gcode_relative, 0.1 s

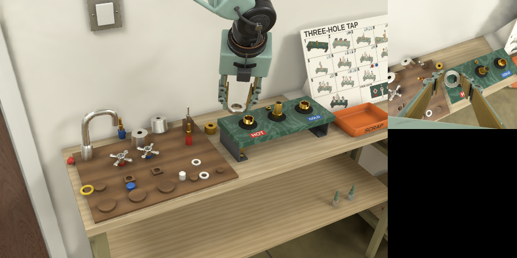R 1101 230 154, 19 38 -91, 87 -49 -2, 54. Camera 588 -576 720, 35 74 -57, 91 -42 1

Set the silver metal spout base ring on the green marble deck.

G91 G1 X22.8 Y-2.5 Z4.4 A0.2 B-0.1 C-2.7 S42.8
